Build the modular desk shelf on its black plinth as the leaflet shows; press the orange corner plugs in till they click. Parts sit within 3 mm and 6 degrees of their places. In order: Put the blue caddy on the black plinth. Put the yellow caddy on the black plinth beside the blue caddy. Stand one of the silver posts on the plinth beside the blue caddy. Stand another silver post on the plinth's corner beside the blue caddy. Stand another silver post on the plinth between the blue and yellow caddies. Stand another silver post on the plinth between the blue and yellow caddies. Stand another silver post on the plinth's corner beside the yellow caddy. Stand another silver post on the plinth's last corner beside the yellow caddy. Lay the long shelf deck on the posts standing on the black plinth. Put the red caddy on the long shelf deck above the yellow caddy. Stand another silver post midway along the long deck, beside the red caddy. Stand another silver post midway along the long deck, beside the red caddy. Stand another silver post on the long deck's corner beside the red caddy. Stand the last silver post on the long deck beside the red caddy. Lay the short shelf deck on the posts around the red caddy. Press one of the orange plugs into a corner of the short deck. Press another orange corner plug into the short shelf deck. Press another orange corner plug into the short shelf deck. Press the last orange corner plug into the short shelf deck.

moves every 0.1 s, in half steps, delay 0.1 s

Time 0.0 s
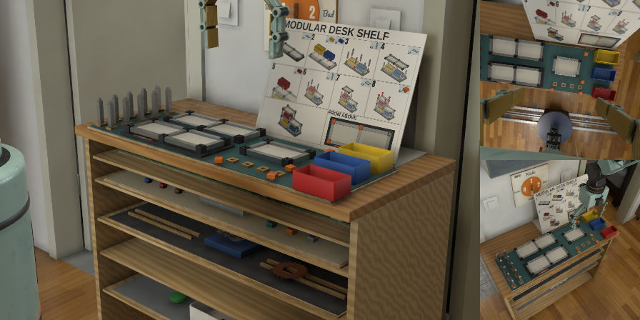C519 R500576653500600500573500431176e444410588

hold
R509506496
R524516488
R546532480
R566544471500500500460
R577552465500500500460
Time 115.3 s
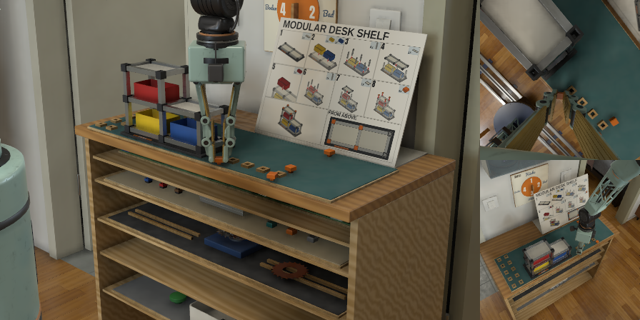C519 R487630652500600500600500495017e459436616

hold
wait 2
R500478500
R500450500
R495418503
R490402510
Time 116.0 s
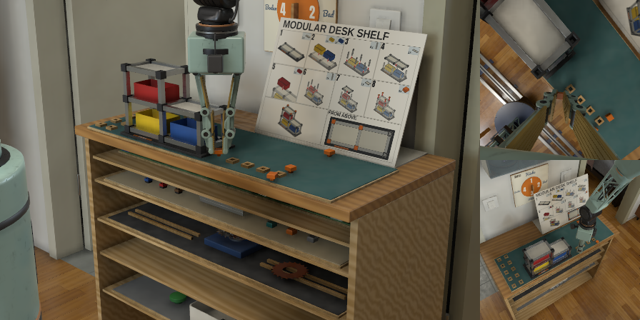C519 R487623652500600501600500495017e457433614

R476396522
R463402534
R451414548498508502500
R443422555498516502500
R438430562500522502500
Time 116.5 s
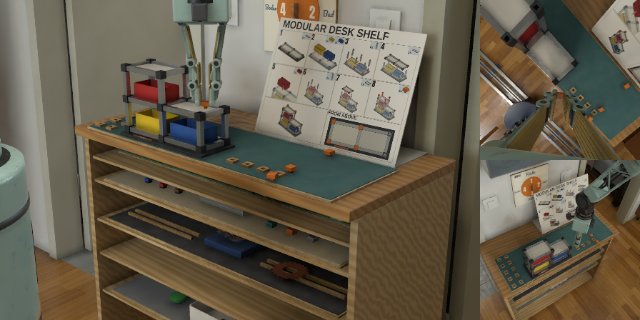C519 R478597660501600500600499491017e441418604

R433438567500526502500
R430448573502530502500
R427456576502534502500
R425464578501536504500
R424472582501534504500
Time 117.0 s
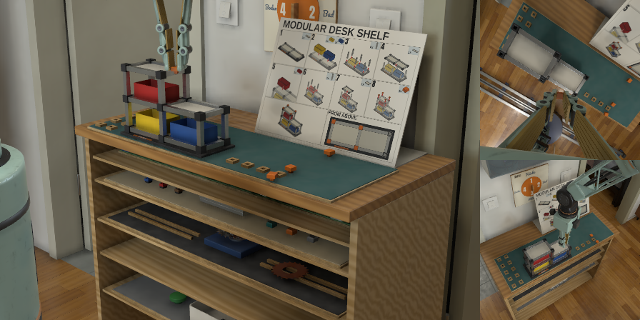C519 R460582679501600499593498464017e426413605

R424484584502534502500
R422492584502536502500
R420500581504534503500
R423506580504530503500
R430512573504520503500
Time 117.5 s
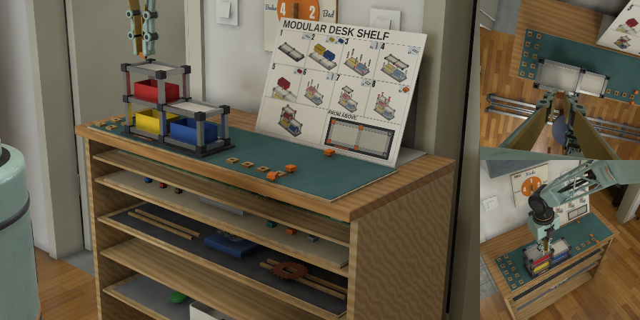C519 R440579700501600499578498437017e415417615

R440516560504510503500
R460520540504504503500
R480518521
R493512507
hold
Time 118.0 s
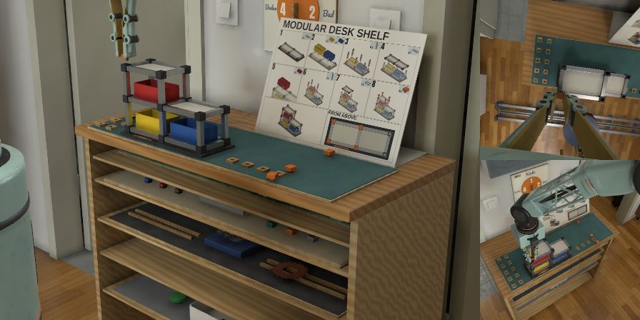C519 R429583712500600499573499432017e409422624

R500500500
hold
hold
hold
R500508500
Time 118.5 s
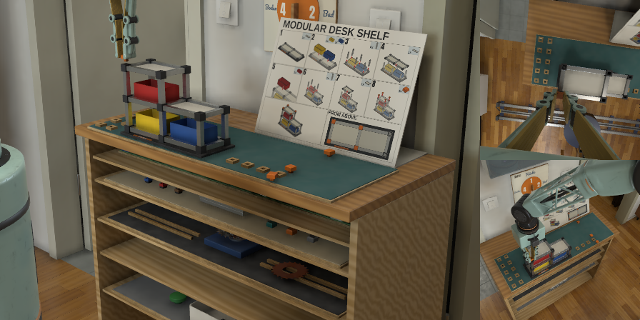C519 R429583712500600500573500432017e409422624

R500518500
R500522500
R500520500
R500520500
R500528500
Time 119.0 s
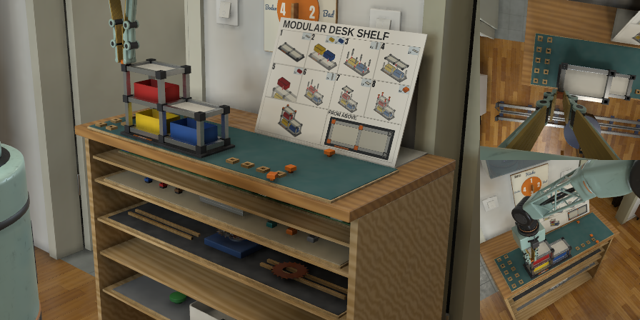C519 R428586712500600500573500432017e409424626

R500528500
R500524500
R500514500
R500502500
R500500500
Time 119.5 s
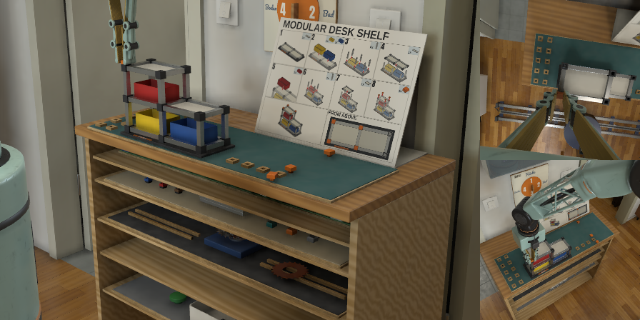C519 R428586712500600500573500432017e409424626

hold
hold
R502500500500500500511
hold
hold
hold
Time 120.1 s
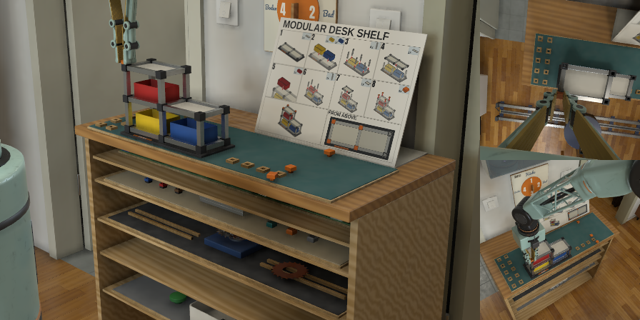C519 R429586712500600500573501432017e409424625

hold
hold
R500498498
R503484496
R512470490
R536464472
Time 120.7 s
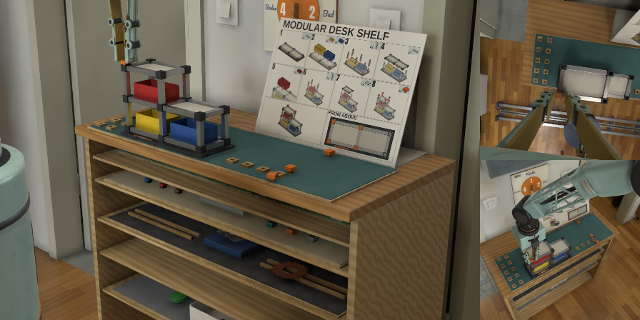C519 R429584711500600500573500432028e409423625

R559470454
R576480440
R580488437498502500500
R583500436
R585510436498504498500
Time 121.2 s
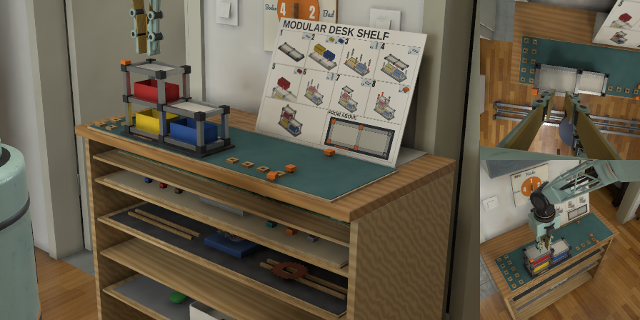C519 R446578698499600501572501431028e417417614

R585522436
R584530440498504498500
R582538442
R580542441496502497500
R578546441496502497500
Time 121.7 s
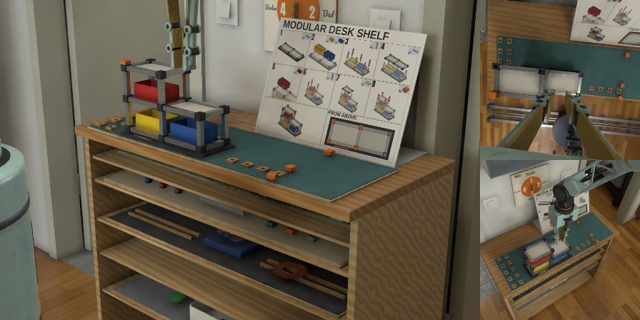C519 R468585682499600501571502429028e429416608

R577548443498504498500
R576548440
R575548442499502496500
R577546443499504496500
R575546442
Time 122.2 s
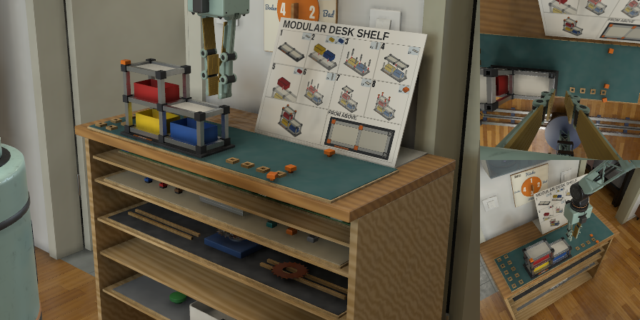C519 R489598666499600501569501428028e445421606

R576548440498502498500
R575548442498502498500
R575548442
R575550442499504496500
R574548440
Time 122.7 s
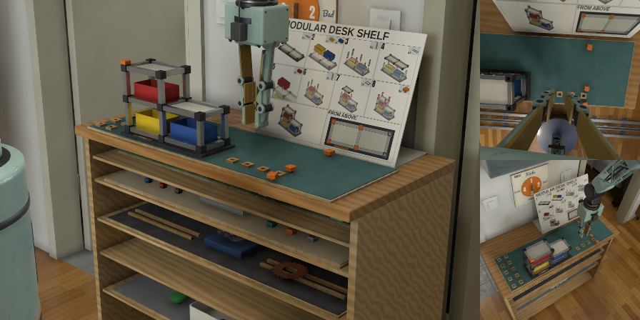C519 R509611650498600500567501426028e462428603

R573548444
R564546450
R552544461
R531534477
R514526490
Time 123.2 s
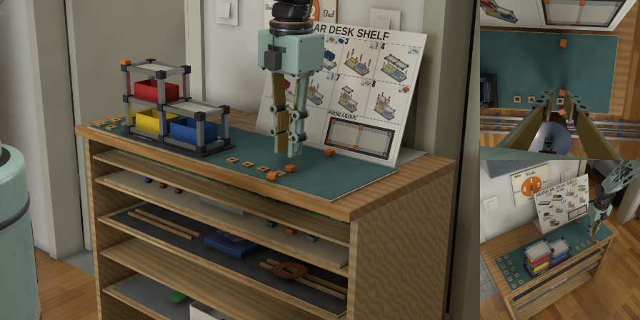C519 R525623637499600501566501425028e478437598

R502512500
hold
hold
R500510500
R500520500
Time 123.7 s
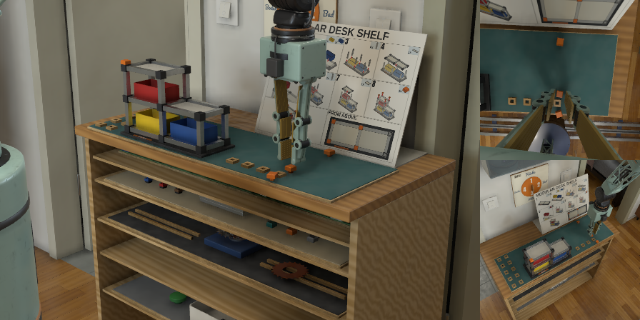C519 R526625637500600500566500425028e480439599

R500524502
R500516502500502500472
R500510500
hold
R500502500
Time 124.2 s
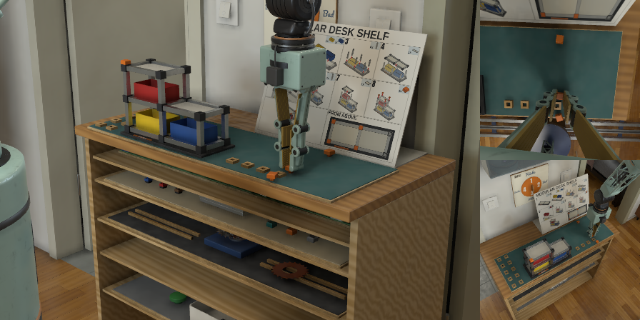C519 R526630637500600500566500425017e482442601

hold
hold
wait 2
R500482500
R495460503
R478438522
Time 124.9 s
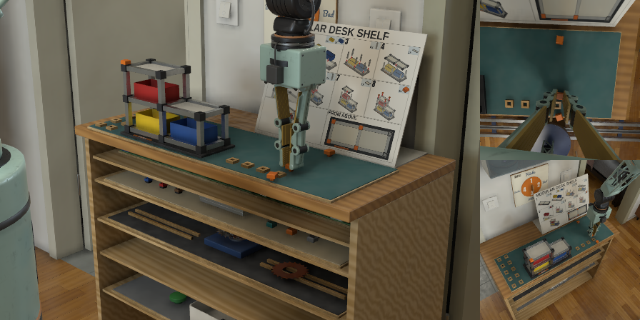C519 R526627637500600500566500425017e481441600

R459434546
R444436561498498502500
R437442566
R437448568500498502500
R435450568502498502500
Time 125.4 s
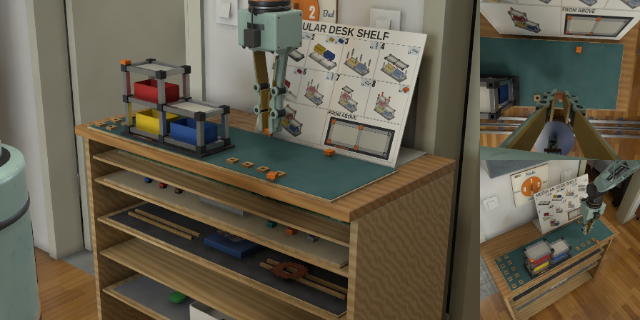C519 R513611650501600499566499425017e467430602

R437450570502496502500
R435452570
R435452570501498504500
R435452570502498502500
R435454570502496502500
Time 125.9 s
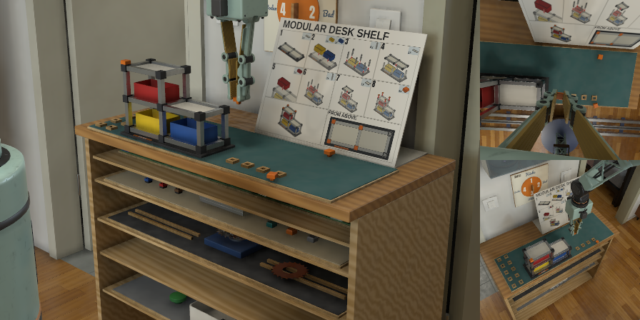C519 R496597669501600499568499427017e451424607

R434456572
R434456572502498502500
R434458572502496502500
R432460571
R432464573502498502500
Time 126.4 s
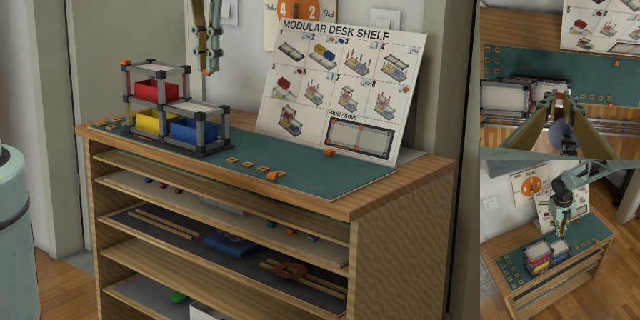C519 R479585688502600499570498429017e437421612

R430470575502496502500
R430476575
R429484577502496502500
R429492579
R429500579504498503500
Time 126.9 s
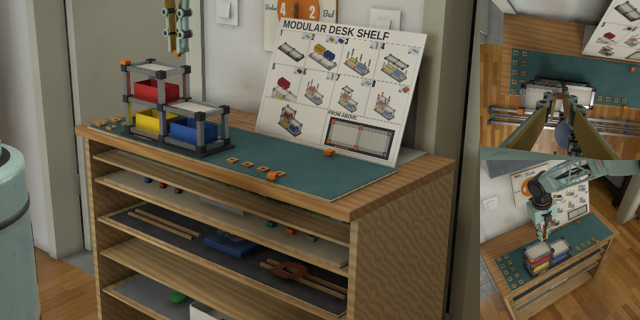C519 R460579708501600499572498431017e425423620

R430508575504498503500
R437514566
R447516556
R467516535
R485516518
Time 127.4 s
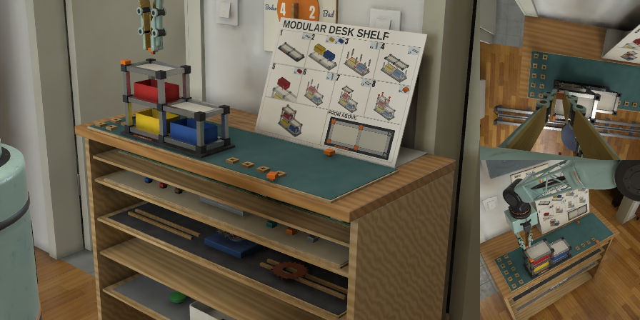C519 R443581725501600499573499432017e417430631

R497510506
R500504502
hold
hold
R500510498
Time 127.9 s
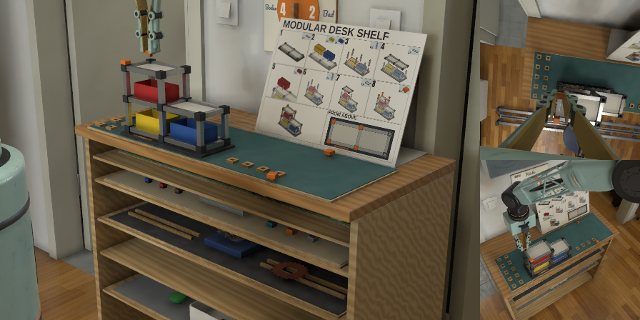C519 R442583727500600500573500431017e416431633

R500518498
R500522500
R500520500
R500520500
R500528500
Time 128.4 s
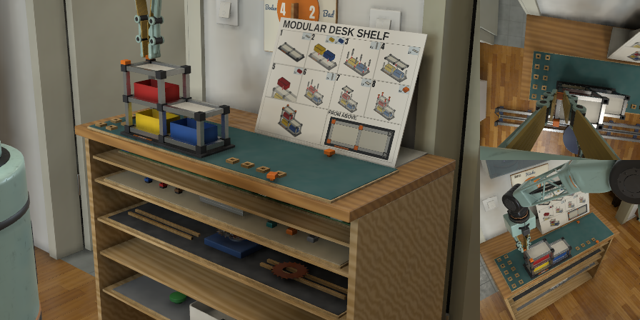C519 R442586727500600500573500431017e417433634

R500530500
R500526498
R500514498
R500502498
R500500498
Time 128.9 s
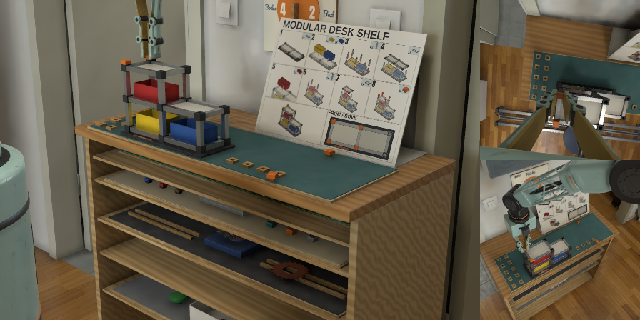C519 R442586727500600500573500431017e417433634

hold
R500500500
hold
R500500500498500500511
hold
hold
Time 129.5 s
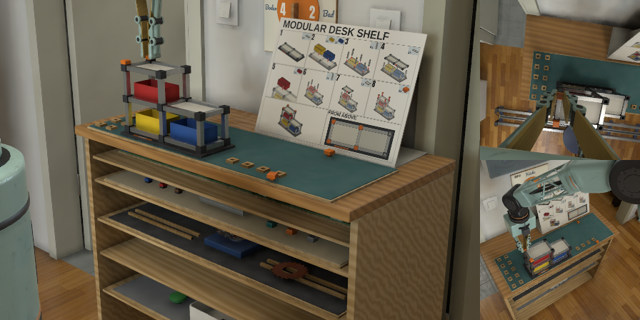C519 R442586726500600500573500431017e417433634

hold
R500498500
R503484496
R508472487
R527470462
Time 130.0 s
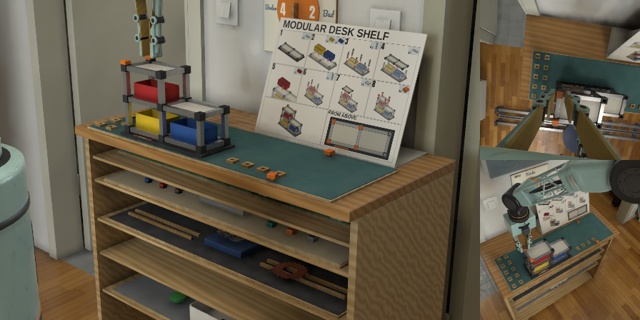C519 R443584726500600500573500431028e417432633

R545480439500498500500
R557488421500496502500
R560494415500494502500
R562500414498492500500
R565506412498490500500
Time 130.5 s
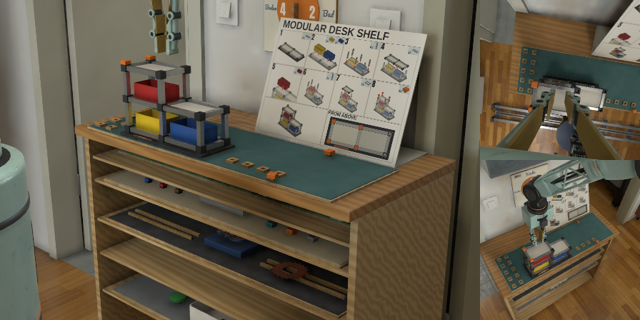C519 R456580708499600501575501434028e422423621

R564512414498488500500
R564520416496488499500
R561530420496490497500
R559540423496490497500
R559550423496490497500
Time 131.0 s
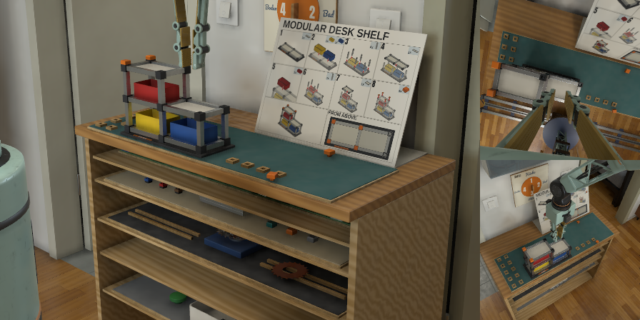C519 R472585685499600501581501442028e432419610

R556554425496490497500
R556554425498492498500
R556552427498492498500
R556550425498490498500
R557550423498490498500
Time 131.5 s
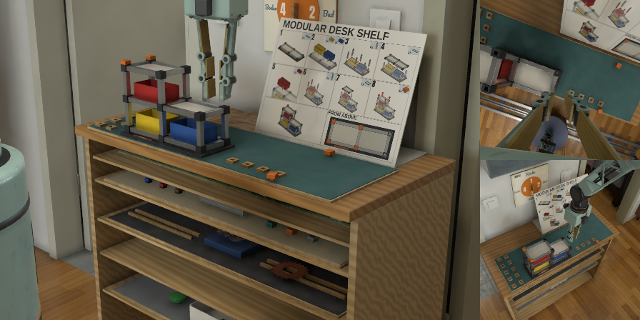C519 R487600665499600501586501449028e445421606

R557548423498490498500
R555546422496490497500
R555544420496490497500
R557546421498492498500
R557546421498494498500
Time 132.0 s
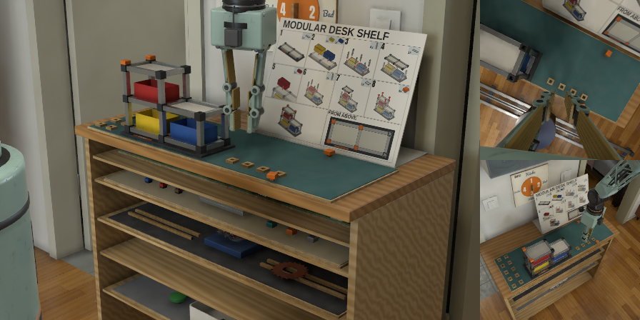C519 R502612644499600501591501458028e459425601

R553544422498494498500
R547540431
R540538444
R525530464
R513522482
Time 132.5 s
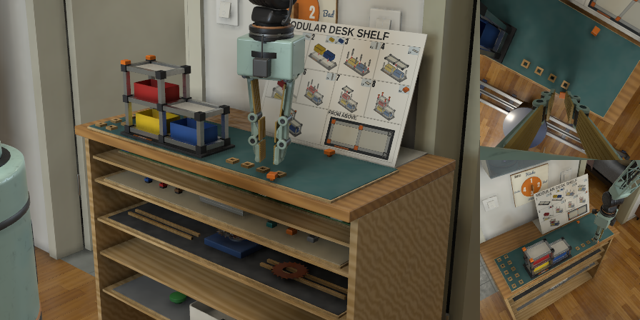C519 R515623627499600501592501461028e475432594

R505512495
hold
hold
hold
R498508502
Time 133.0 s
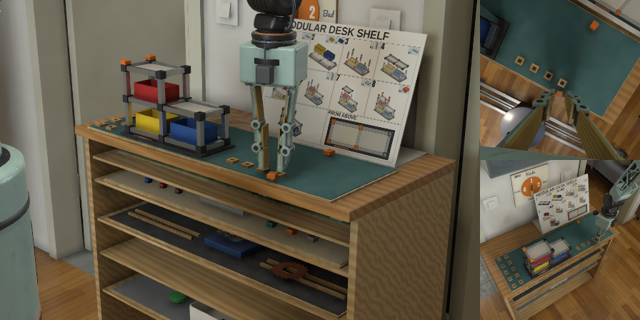C519 R516626625500600500592500461028e477434595

R498518502498498500500
R500522500
R500518500500498500472
R500510500
R500506500
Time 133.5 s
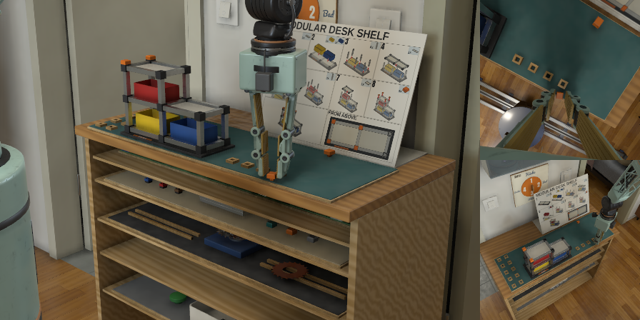C519 R516630625500600500593500462028e479436597

hold
hold
hold
hold
R500480500
R495458503
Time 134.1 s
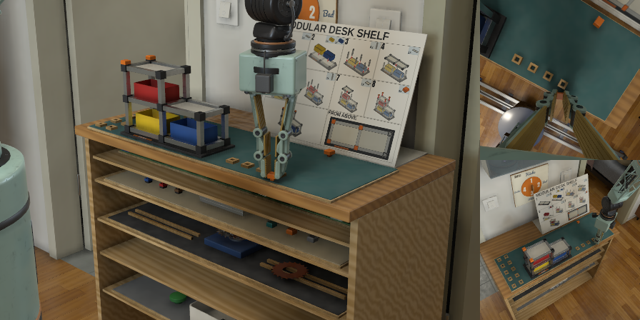C519 R516630625500600500593500462017e479437597

R475438524
R455436547500502500500
R440436562498506502500
R437442568500508502500
R435448570500510502500
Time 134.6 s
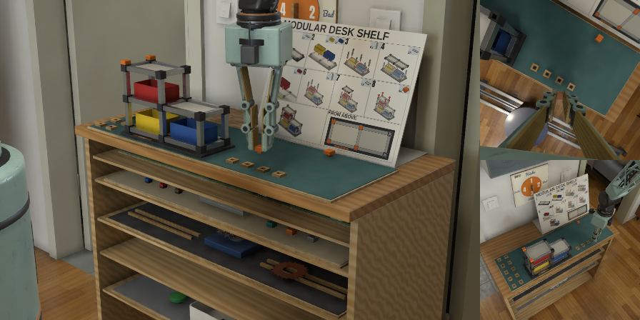C519 R507615634501600500592499460017e466426596

R431450567502514502500
R431450569502516502500
R433450569501514504500
R432450571501514504500
R432450571503514505500
